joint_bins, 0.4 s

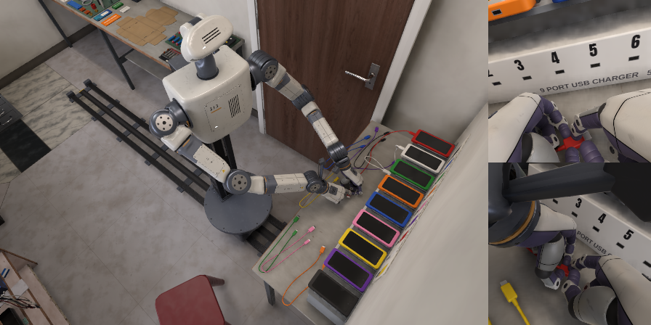R joints 51 -16 -89 44 41 -32 47, 509 272 791, -16 27 -95, 85 53 1, 0, tips 33 78 94, 29 109 121, 5 40 64, -10 38 58, -22 37 55. L joints 3 36 -18 90 18 -43 60, 547 326 775, 19 -33 -93, -87 -50 0, 5, tips 18 -32 106, 19 -59 107, 6 -44 71, -10 -40 63, -21 -39 57. Torso joints 784. Base. Camera 863 -348 2104, -49 25 -84, 59 80 -10

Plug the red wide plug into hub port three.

132 140 132 151 123 116 137 0 128 128 128 128 129 128 128 128 128 128 128 128 128 128 128 128 128 128 128 128 128 128 0 128 127 128 128 130 127 128 128 125 128 128 125 128 128 126 128 128 128 128
